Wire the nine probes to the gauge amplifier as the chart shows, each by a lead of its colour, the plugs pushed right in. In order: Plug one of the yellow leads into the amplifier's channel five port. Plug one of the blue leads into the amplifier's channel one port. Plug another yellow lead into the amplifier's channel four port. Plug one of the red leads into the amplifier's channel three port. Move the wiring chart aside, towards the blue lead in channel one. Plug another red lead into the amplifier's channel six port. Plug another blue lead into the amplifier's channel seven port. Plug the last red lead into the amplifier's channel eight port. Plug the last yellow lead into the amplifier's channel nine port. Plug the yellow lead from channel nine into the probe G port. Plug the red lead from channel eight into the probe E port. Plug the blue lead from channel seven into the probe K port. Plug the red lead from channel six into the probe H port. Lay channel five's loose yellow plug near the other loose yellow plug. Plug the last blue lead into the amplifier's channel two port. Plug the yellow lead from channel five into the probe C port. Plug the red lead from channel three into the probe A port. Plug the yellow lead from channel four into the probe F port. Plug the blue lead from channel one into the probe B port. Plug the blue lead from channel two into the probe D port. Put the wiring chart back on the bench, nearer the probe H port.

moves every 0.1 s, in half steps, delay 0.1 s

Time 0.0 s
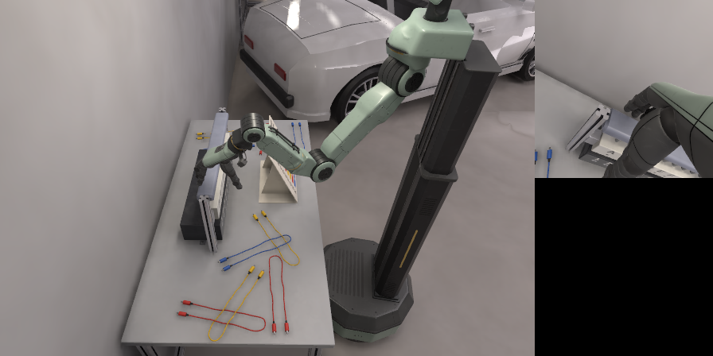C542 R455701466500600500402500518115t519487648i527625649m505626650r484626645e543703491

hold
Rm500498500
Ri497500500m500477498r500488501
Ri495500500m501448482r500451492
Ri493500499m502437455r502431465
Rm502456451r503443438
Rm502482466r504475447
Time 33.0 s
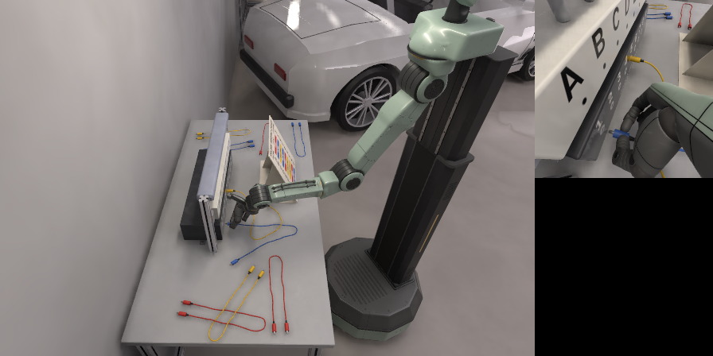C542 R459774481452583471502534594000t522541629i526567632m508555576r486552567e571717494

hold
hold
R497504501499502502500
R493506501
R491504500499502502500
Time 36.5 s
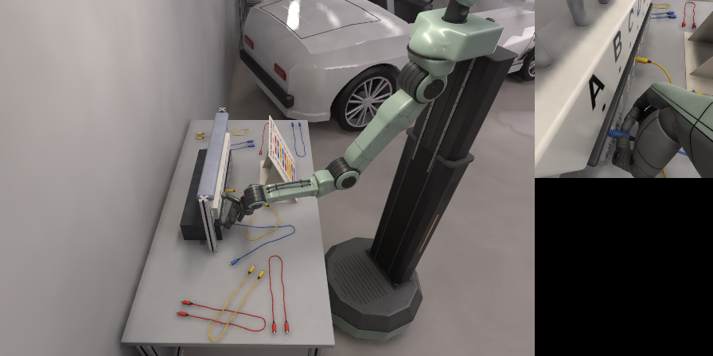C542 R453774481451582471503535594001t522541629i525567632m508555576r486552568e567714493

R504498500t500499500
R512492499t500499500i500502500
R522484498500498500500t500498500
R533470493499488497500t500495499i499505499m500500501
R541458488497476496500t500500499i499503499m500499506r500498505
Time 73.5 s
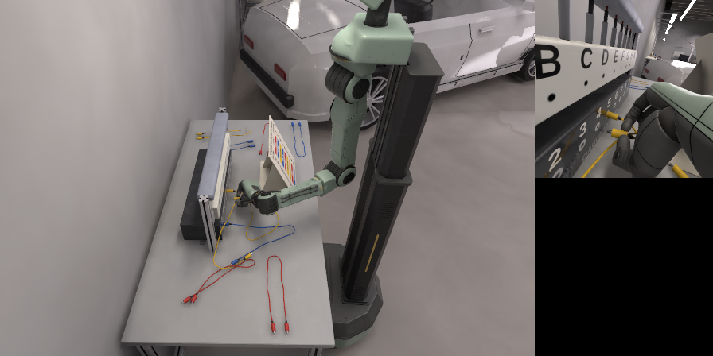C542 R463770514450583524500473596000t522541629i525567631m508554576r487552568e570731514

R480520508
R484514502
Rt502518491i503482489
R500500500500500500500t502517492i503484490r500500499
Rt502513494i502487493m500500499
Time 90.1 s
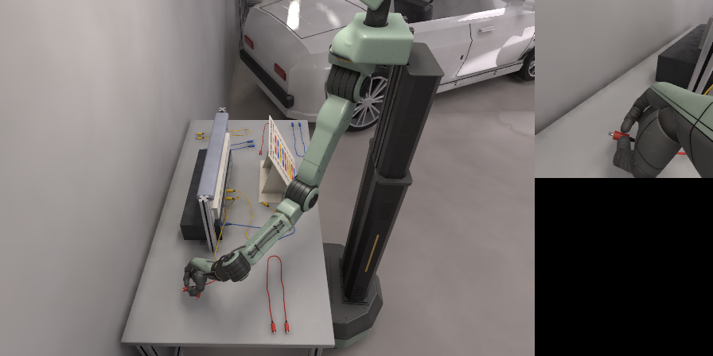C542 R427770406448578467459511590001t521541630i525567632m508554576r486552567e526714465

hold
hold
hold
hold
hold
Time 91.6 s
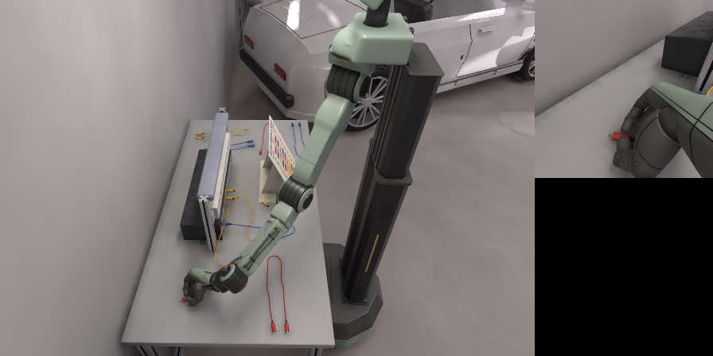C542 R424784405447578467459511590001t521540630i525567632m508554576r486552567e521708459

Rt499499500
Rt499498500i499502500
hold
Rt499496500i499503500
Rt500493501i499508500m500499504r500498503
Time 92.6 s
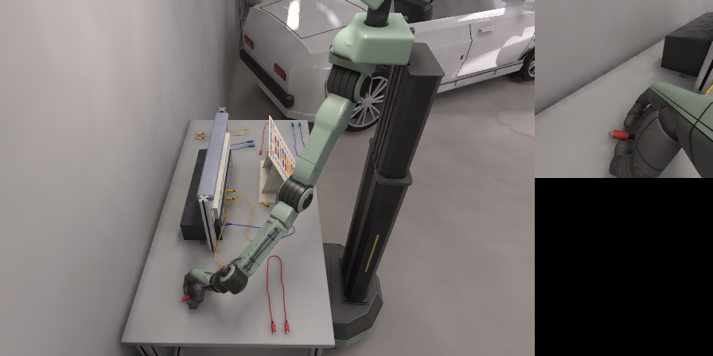C542 R425784404448579467459510591014t522532629i523579631m508552586r487547575e520707458

Rr499503509
R502510504
R506502508r500502504
R512492512
R522476518r500501503
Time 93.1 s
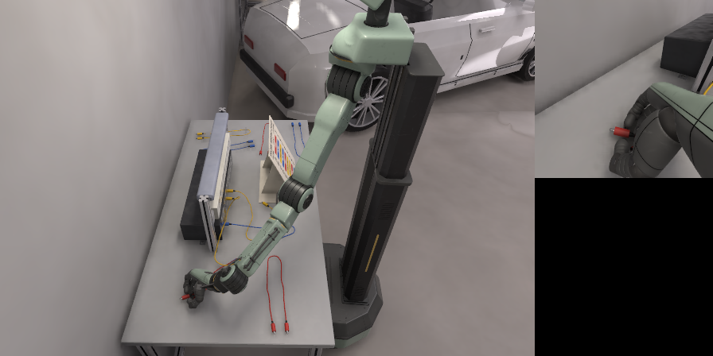C542 R425784404448579468459510591013t522534629i523579631m508552589r486549585e521708459

R530462520r500500498
R528464518r500499495
R518474514r500499494
R508486508
hold
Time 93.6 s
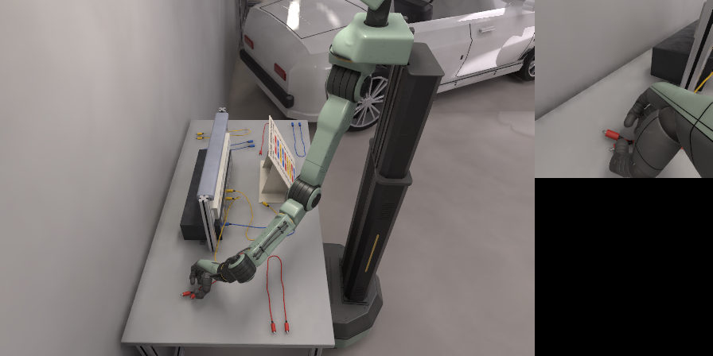C542 R431776409448578467459511590012t522534629i523579631m508552589r487549582e529717468

R502500500
hold
hold
hold
hold
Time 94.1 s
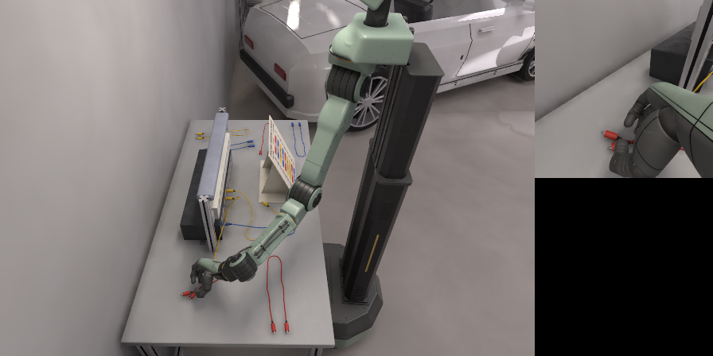C542 R432775409448578467459511590012t522534629i523579631m508552589r486549580e530717469

hold
hold
hold
hold
hold
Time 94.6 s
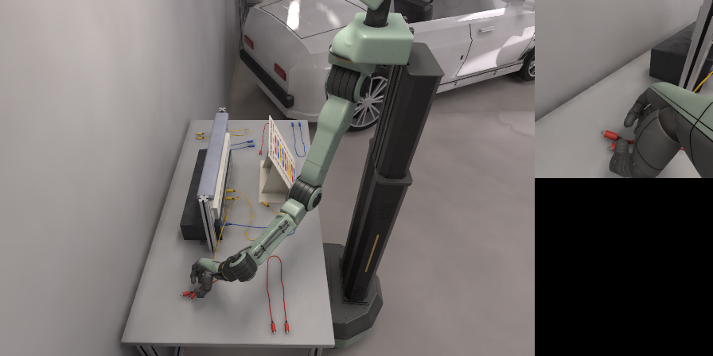C542 R432775409448578467459511590012t522534629i523579631m508552589r486549580e530717469

hold
hold
hold
hold
hold
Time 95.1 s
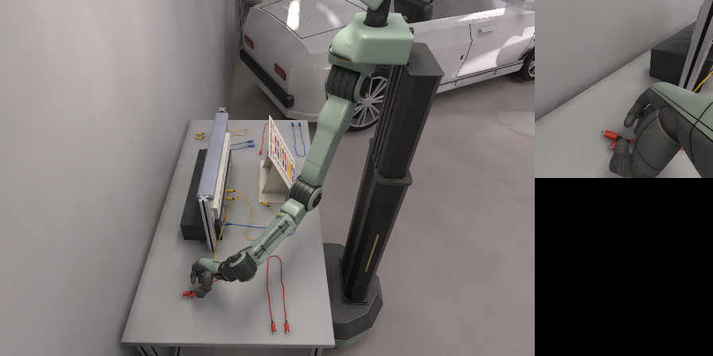C542 R432775409448578467459511590012t522534629i523579631m508552589r486549580e530717469

hold
R498502500
R492506500504500502500
R484514500508500504500
R478524498510500504500
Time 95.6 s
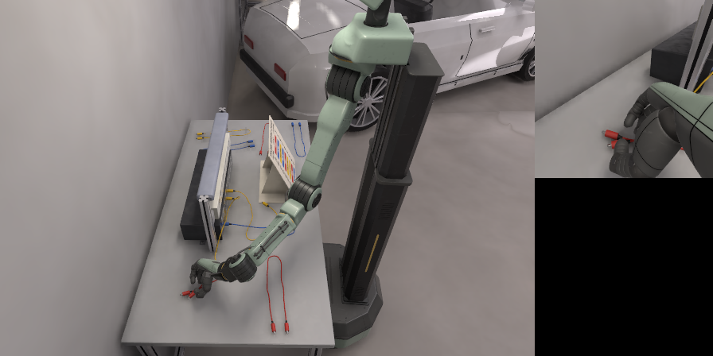C542 R431776409447578468459509591012t522534629i523579631m508552589r486549580e529716468

R472530496510500504500
R472532494508500504500
R482528496506500504500
R492524498
R500524502
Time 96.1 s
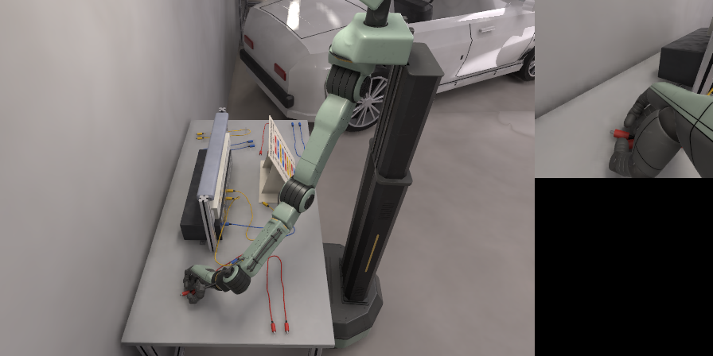C542 R424783408444578474458500591011t524536627i523579631m508552589r486549580e522708459

Rt496497503i500498500
R500520502t496500503i501495500
Rt497501502i501495500
Rt497498502i501495500
Rt497502500i501496498m500500499r500500499
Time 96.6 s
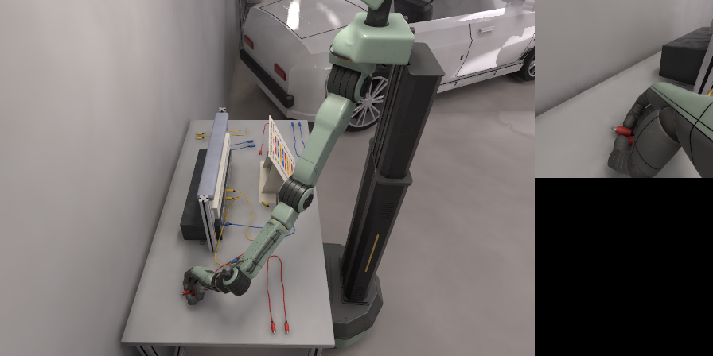C542 R424784408444578474458500591008t526537627i524576631m508552589r486549580e520706457

Rm500500498r500500498
Ri500496498m500500497r500500497
Rt497503501i500496498
Rm500500498r500500498
Rt497503501
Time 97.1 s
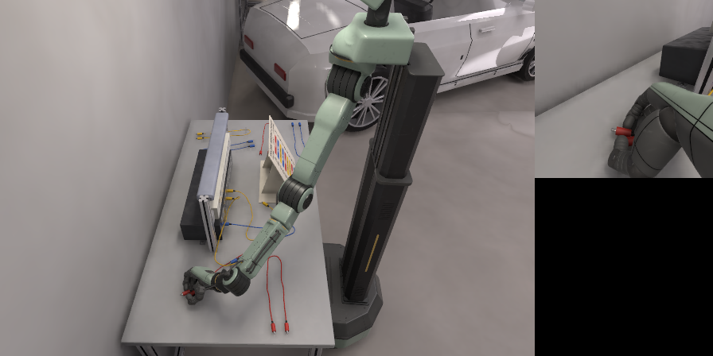C542 R424784408444579474458500591007t526537626i524575631m508552587r486549577e520706457

Ri501495498m500500499r500500498
Rm500500499
Ri501496498
hold
Rt497503501i501495498
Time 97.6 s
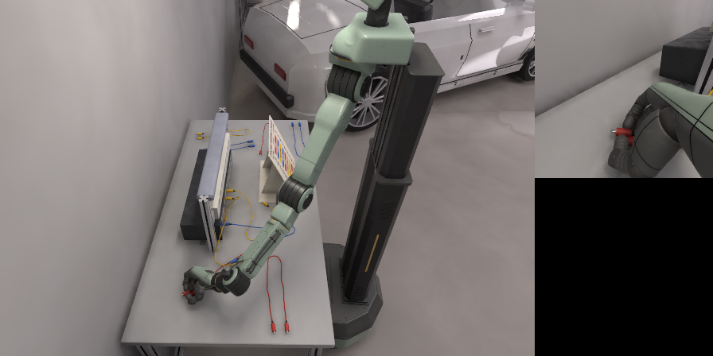C542 R424784408444578474458500591006t526538626i524574631m508552585r486550575e520706457

Ri500496498
hold
Rt497504500i501495497m500500499
Rt497502501i501497499
hold
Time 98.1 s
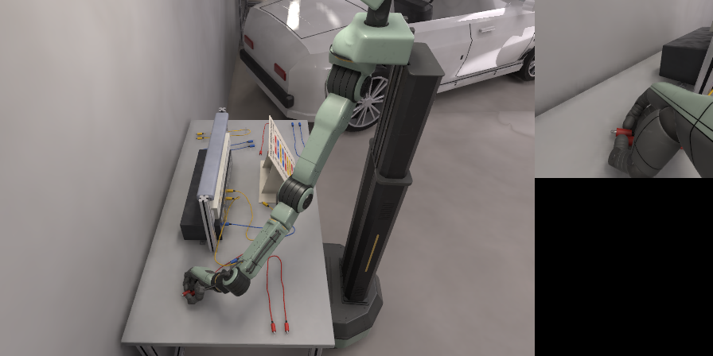C542 R424784408444578474458500591005t526539626i524573630m508552584r486549575e520706457

Ri500497499m500500501
Rr500500501
hold
hold
hold
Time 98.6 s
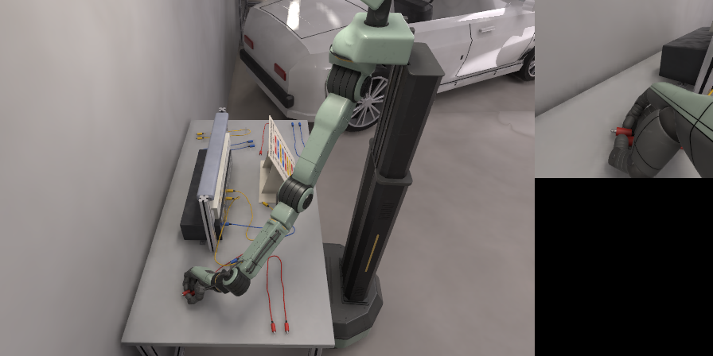C542 R424784408444578474458500591005t526539627i524574631m508552585r486549575e520706457

hold
hold
hold
hold
hold
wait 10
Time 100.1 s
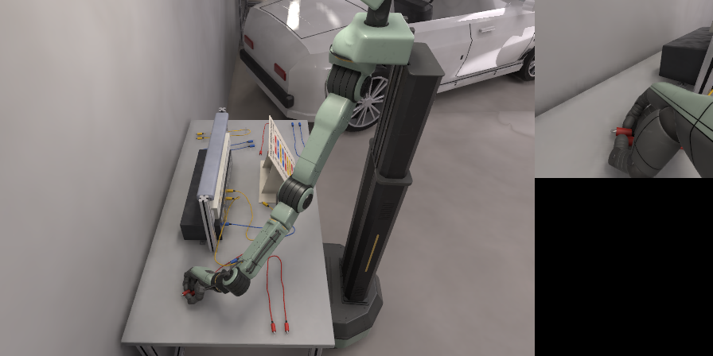C542 R424784408444578474458500591005t526539627i524574631m508552585r486549575e520706457

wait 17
R502512504
R502510504
R502506504
R502498504
R504480506t497503500i501496498
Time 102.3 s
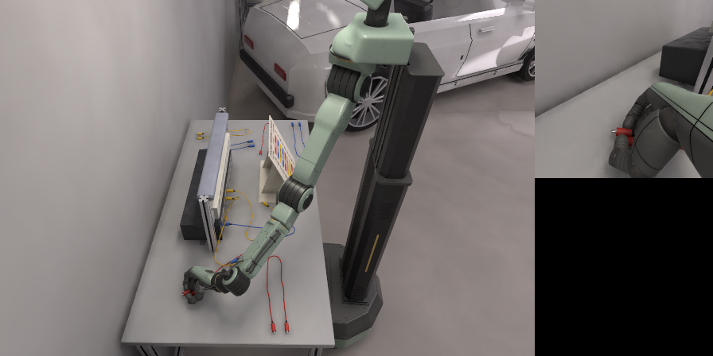C542 R424784408444579474458500591005t526539627i524574631m508552585r486549575e521707458

R508460506t498504499i501495498
R510446504t499504499i500496499m500500499r500500499
R512446506t500503499i500496499
R510460506t500499502i500501502m500500505r500499504
R506476504t500502502i500498502
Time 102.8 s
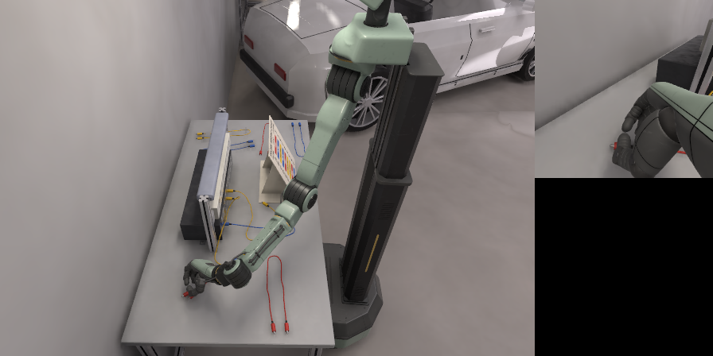C542 R426773409444579474458500591000t523543627i525567628m508552584r486549575e526713464

R502490500t500503502
R502498500t499505500i500496500
Rt499505500i500496500
Rt500502500i500499500
Rt501504498i501496498m500500499r500500499
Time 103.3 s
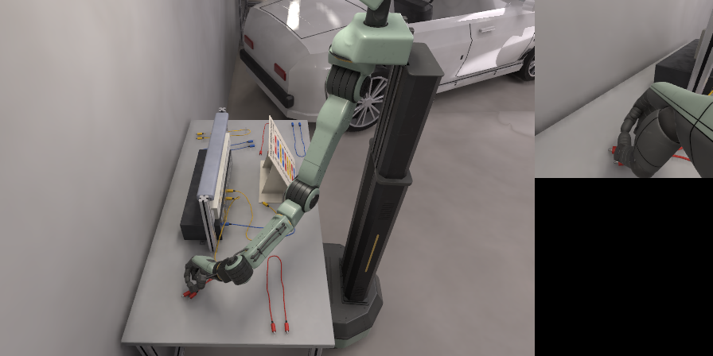C542 R427770410444579474458500591000t522547629i525564631m508552589r486548579e527714465

R502504502t501500498i500500498
R508508504t500492500i499508500m499500500r501500500
R516516508t500487501i498514501r500500501
R522522510t500488501i498513501
R518520508i499507500
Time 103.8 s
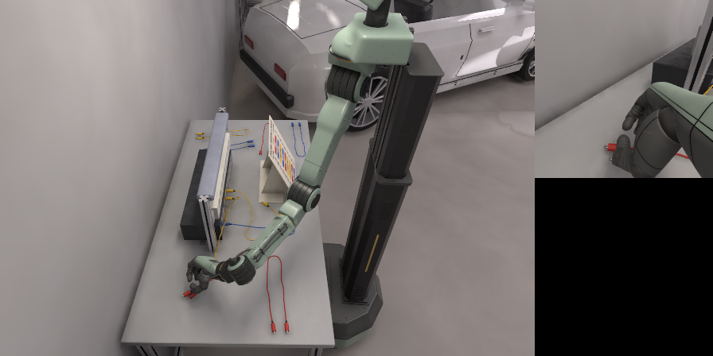C542 R429773411444579474458500591005t522539629i524574631m508552589r487548579e528715466

R512512506
R506506502
hold
hold
hold
R500488502
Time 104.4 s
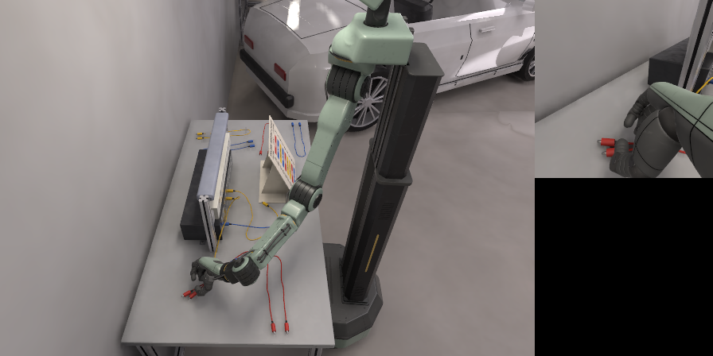C542 R432775412444579474458500591012t522534629i523579630m507552589r486549580e530717468

R500476502
R500462502500496500500
R498456504500490500500
R496468510500482498500
R496486516500470498500
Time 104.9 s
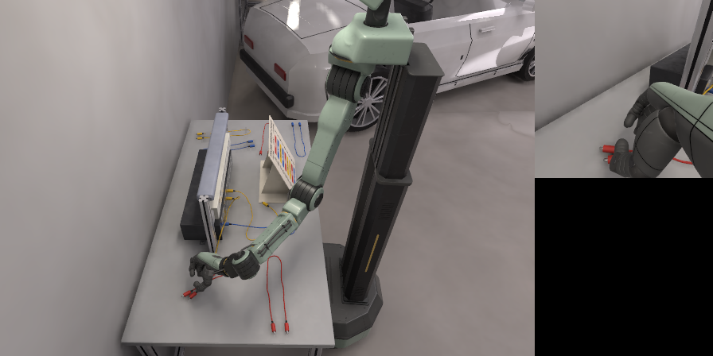C542 R431767412445579472455500589012t522534629i523579630m507552589r486549580e532718470

R494498522498458500500
R494508526498450500500
R494518524500450502500
R496522518500456502500
R494526506498468502500
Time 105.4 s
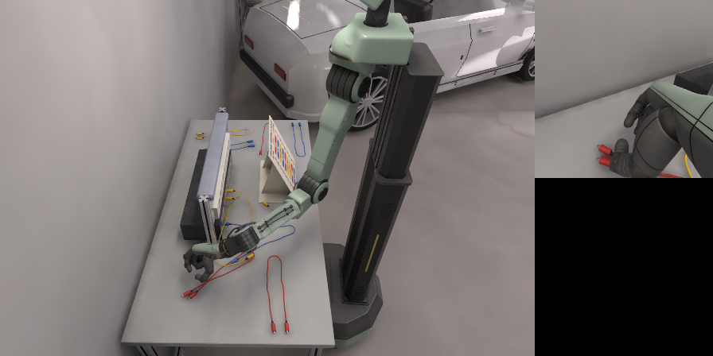C542 R431767417461580454424500565012t522534629i523579630m507552589r486549580e539726487

R490530496498480502500
R492530490500490502500
R494522488498496502500
R496512492
R498504498500500500500
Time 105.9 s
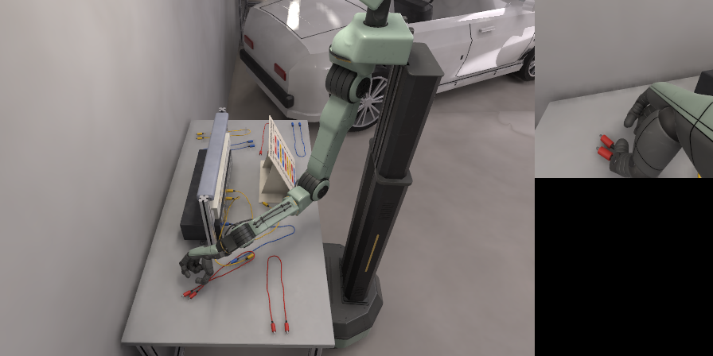C542 R429775416469579447413500550012t522534629i523579630m507552589r486549580e540727490

hold
hold
R500486500t500498500i500502500
R500472500t500494500i500505500
R500456496500504496500t500492500i499508500
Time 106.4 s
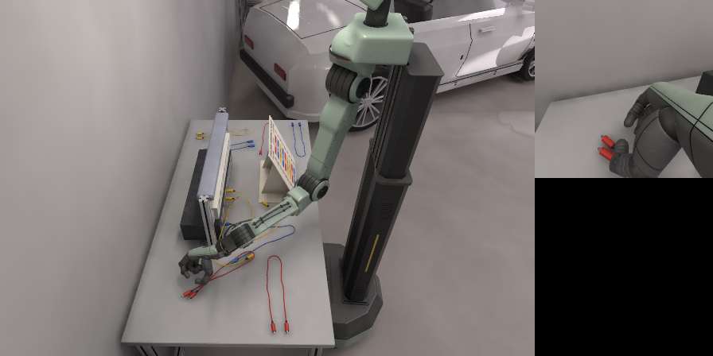C542 R429773415469579447413500550014t522533629i523580630m507552589r486549580e540727490

R502448492498508492500t499490502i498510501
R506456482496518486500t496490507i497510507
R512474472496526478500t496492508i497509509
R514488462494532472500
R514500460494536470500
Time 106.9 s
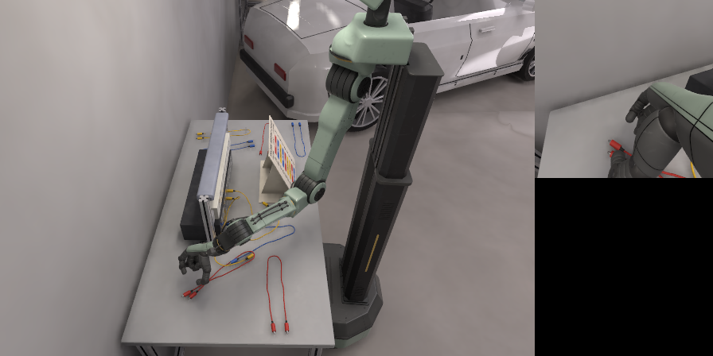C542 R431763411471581449424513563036t519519636i520595639m507552589r486549580e536724485

R508512462496528476500t500499502
R502522468498518484500t501499501
R498526476500510492500
R496522484
R496512492
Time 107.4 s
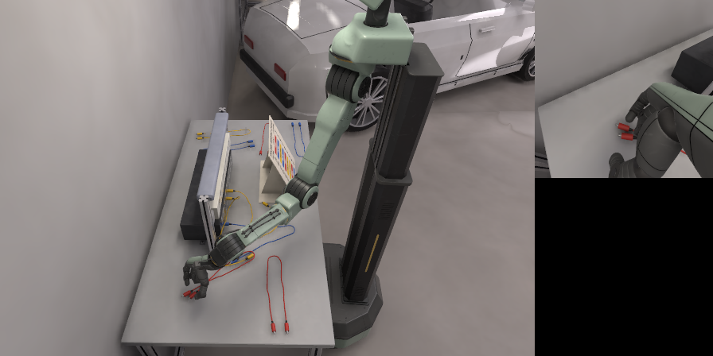C542 R432768402474584452441526576038t519517638i520596640m507552589r486549580e527717472

hold
R500500500
hold
R500502498
R496506490
R490516482500502500500
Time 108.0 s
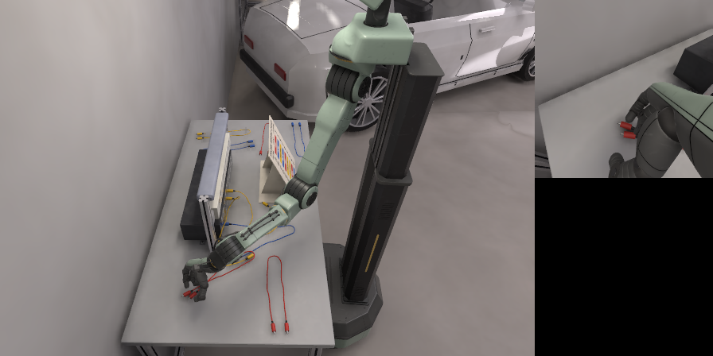C542 R431769401474584452440525576038t519517638i520596640m507552589r486549580e526717471

R484534474
R484546470500502500500
R490542480
R496530494
R500516500
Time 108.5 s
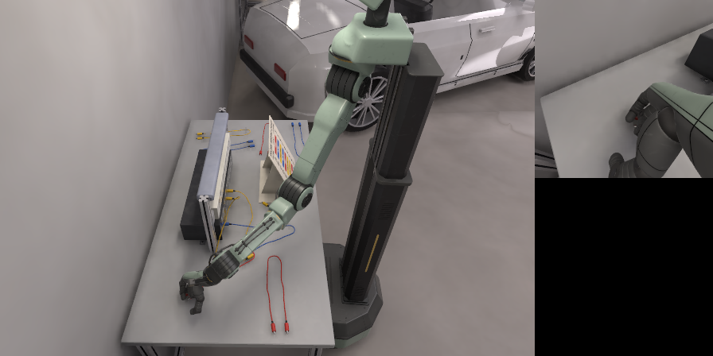C542 R428779395473584452442525577038t519517638i520596640m507552589r486549580e521711464

R502508504
R498508514
R494506524
R492506532i499503501
R490506538
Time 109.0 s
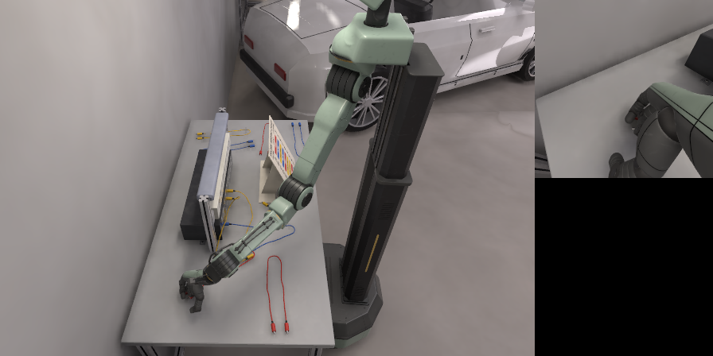C542 R427780398473584452441525577037t519517638i520595640m507552589r486549580e521711465

R488502538
R488502538
R488502538
R488502538
R490500536
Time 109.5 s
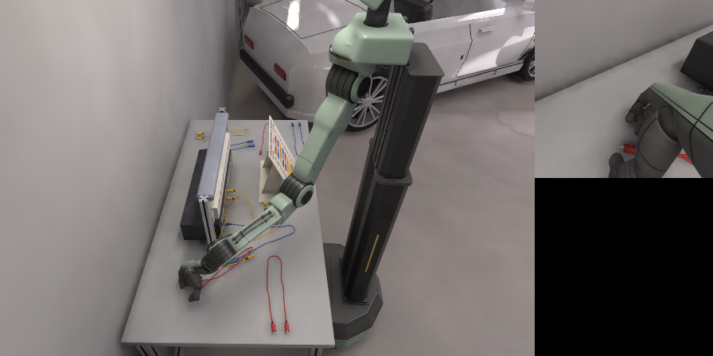C542 R424780408473584452441525577038t519517638i520596640m507552589r486549580e522715472

R490498536
R490500532
R492500524t501502497i501498497
R494492514t502505491i502495491
R498482504t502508491i502492491
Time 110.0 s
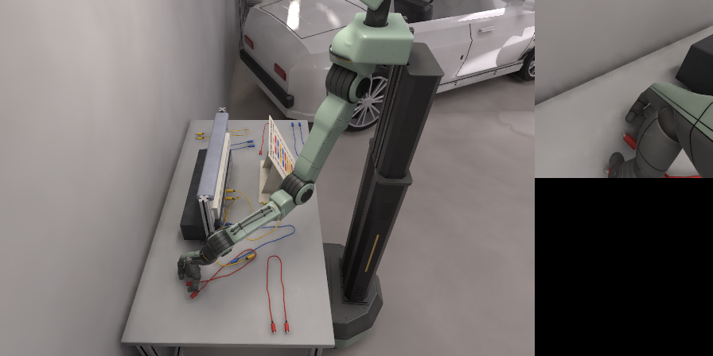C542 R421780417473584452442526577036t520518636i520595638m507552589r486549580e523718477

R502466502t502509494i502491494
R504452504t501510498i501490498
R504446508i501495500
R504450510i500495500
R504464508t501500500i500497500
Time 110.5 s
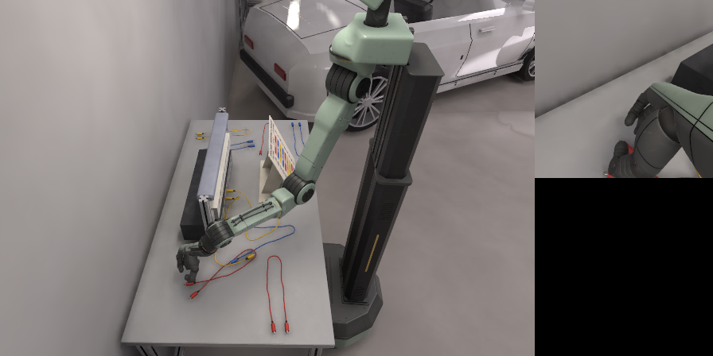C542 R422768418473584452442525577016t522531629i523582631m507552589r486549580e525719479

R502478504t501500500
R500490502t500502500
Rt500502499i501496499r500500499
Rt499500500i500499500r501500500
Rt500501499i500498499r501500500
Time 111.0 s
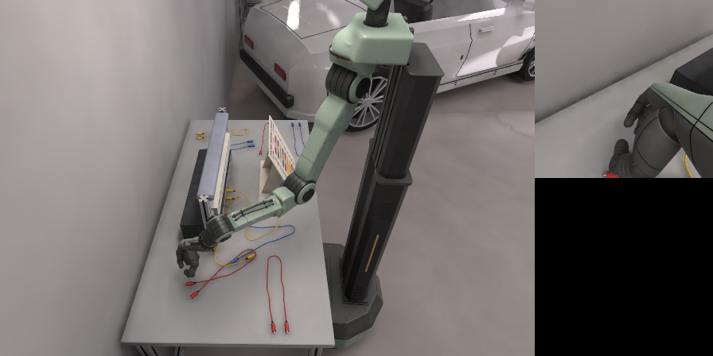C542 R423764419473584452442525577012t523534628i524578630m507552589r486549579e525719479

R500498500t500501500i500501500r500500501
R500490500
R500478500t500500501
R502466500
R506458498500496502500
R512472500502488506500
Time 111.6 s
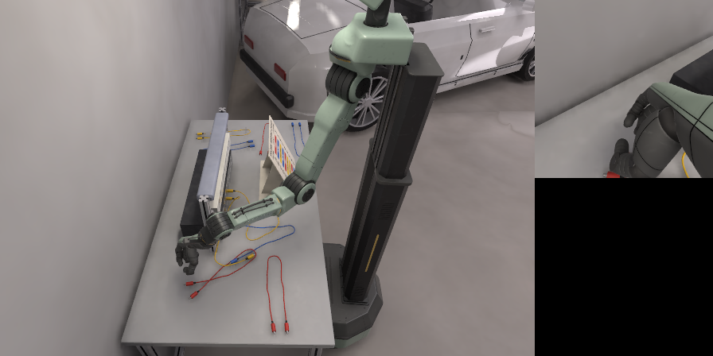C542 R423760419473584452442526577012t522534629i524578630m507552589r487549580e525719479

R518496500504480510500
R528518500506470516500
R536534500508462520500
R538546498508458522500
R536554494506460522500
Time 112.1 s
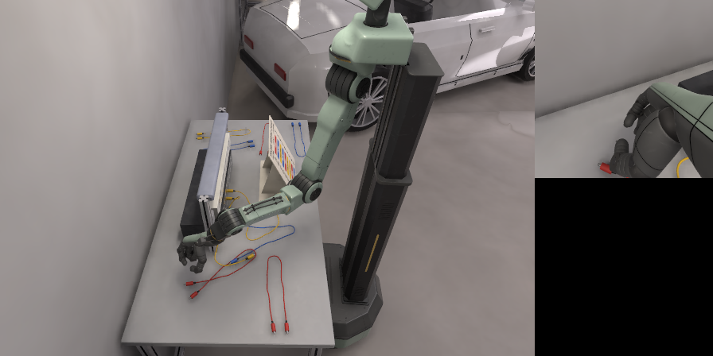C542 R429760419475583450423514562012t522534629i524579630m507552589r487549580e534724486

R528556488504468518500
R514550484502480512500
R502538484500490506500
R498526488
R498512494
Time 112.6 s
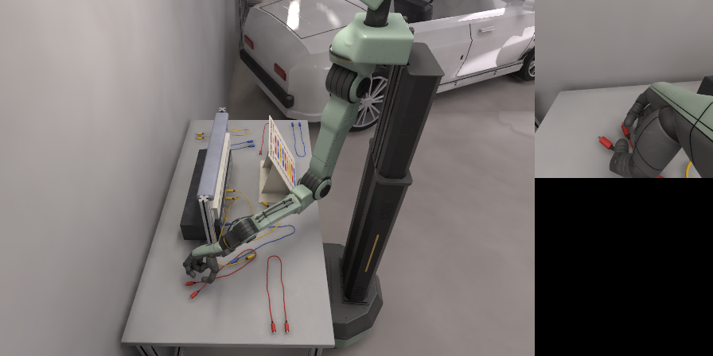C542 R435773415477582448409500541012t522534629i524579630m507552589r487549580e542728492

hold
hold
hold
hold
R496508492
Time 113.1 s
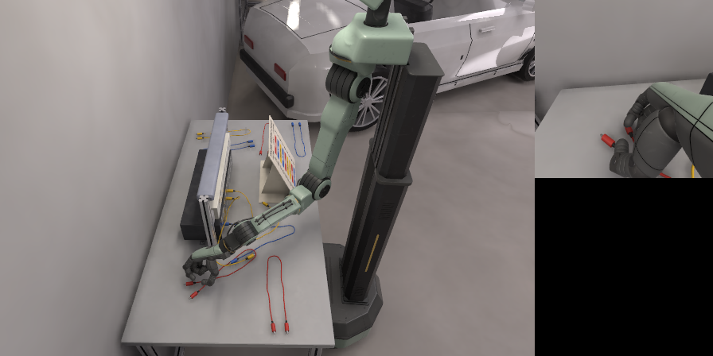C542 R434775414477582448409500541012t522534629i524579630m507552589r487549580e542728492

R492518482500498500500
R486532472
R484544468
R490540476
R496530490500498500500
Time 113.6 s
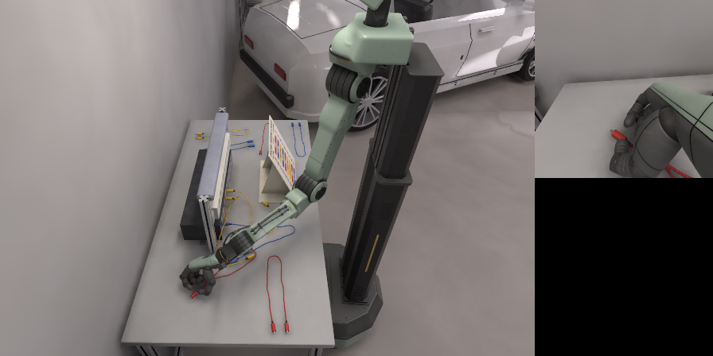C542 R431783408477582447408500540012t522534629i524579630m507552589r487549580e537726487

R500516498
Rt500502500i500499500
Rt500505500i500496501
hold
R502514502i500495500m501501501
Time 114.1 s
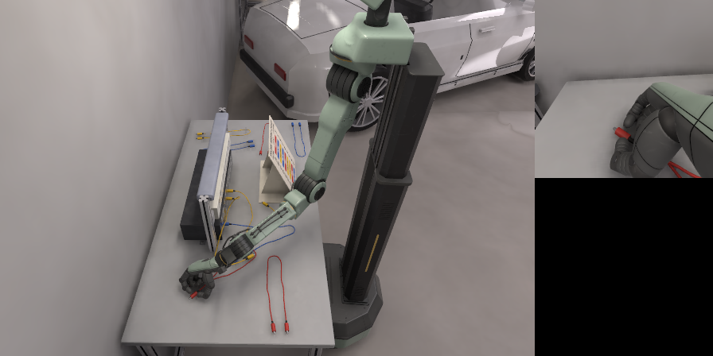C542 R431784407477582448408499539008t522537629i524576631m507552589r487548580e536725486

Ri501494500
Rt500501500i501494500
Rt500501500i501494500
Rt500503500i501494500
Rt500499499i500499499
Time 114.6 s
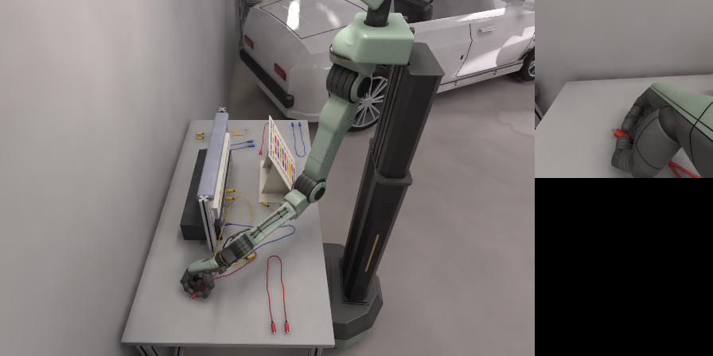C542 R431784407476582448408498539002t522540629i525569631m508552589r487548580e536725486

Rt501507497i501492496m500500498r500500498
Rt501515493i502486492m500500496r500500496
Rt503521490i504481489
Rt503521489m500500496r500500496
Ri504481488m500500496r500500497
